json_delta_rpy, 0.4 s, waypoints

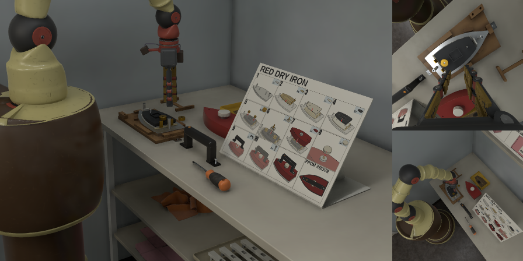R 488 -34 104, 1 -1 -100, 68 74 0, 36. Base. Camera -667 -1412 701, 63 68 -37, 74 -68 1

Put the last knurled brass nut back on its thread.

{"arm": {"position": {"x": 16.4, "y": 4.6, "z": -3.9}, "rotation": {"roll": 0.1, "pitch": 0.2, "yaw": 48.8}}, "base": {"forward": -0.1, "left": 0.0, "turn_left": 0.0}}
